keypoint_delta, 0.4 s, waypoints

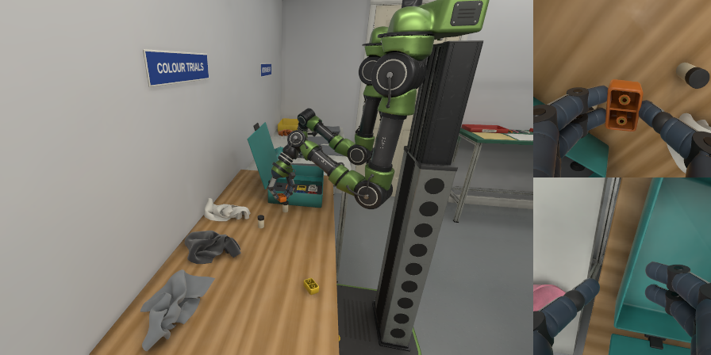R 203 493 1557, 0 100 1, 14 1 -99, 42, tips 0 -30 145, 12 30 147, -12 29 147. L 60 515 1044, 0 100 0, -91 0 -41, 25, tips 0 22 145, 12 -19 147, -12 -20 146. Base. Camera 1494, 0 38 92, 100 0 0

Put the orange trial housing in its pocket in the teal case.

R500500500499500505501500496t500500500i500500500m500500500 L539500669511501520489501482t500487496i500510497m500509497 B500500500
